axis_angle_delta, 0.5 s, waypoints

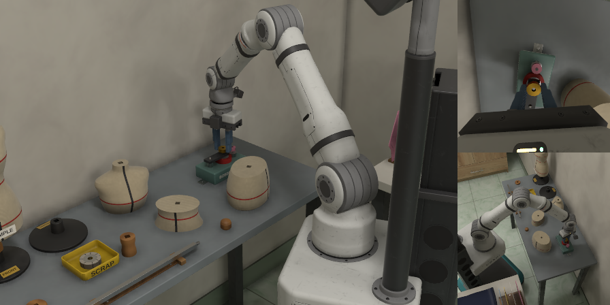R 495 -382 86, -1 0 -100, -98 20 1, 29. Base. Camera -137 1316 984, 30 -84 -45, -94 -33 -2

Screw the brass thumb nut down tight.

position: 0.0 0.0 0.1; rotation: 0.00 0.00 -1.00 38.6; gripper: 0.0
base: 0.0 0.0 0.0
